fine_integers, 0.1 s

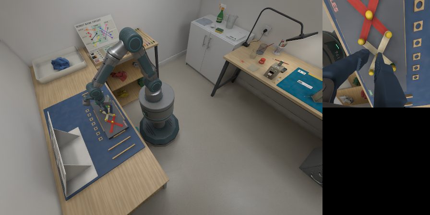R 448 12 907, 1 0 -100, 89 -46 1, 19. Base. Camera 383 719 1778, -29 -48 -83, -84 54 -2
44818,1244,90705,26818,16273,113,1900,0,0,0

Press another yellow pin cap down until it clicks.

44229,303,91479,26816,16275,99,1899,12,2,-4
